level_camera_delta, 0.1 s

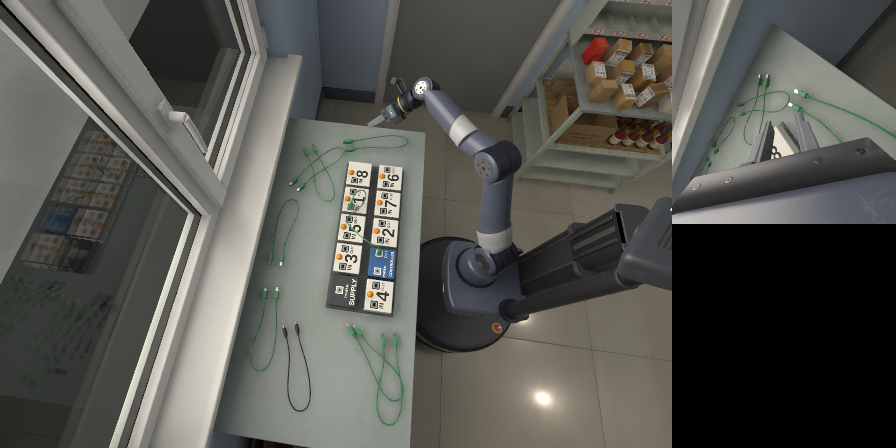R 134 997 811, -69 72 0, 49 47 73, 32. Base. Camera 1935, -1 93 38, 100 1 0

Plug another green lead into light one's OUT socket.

R497510504477519500500 B500500500
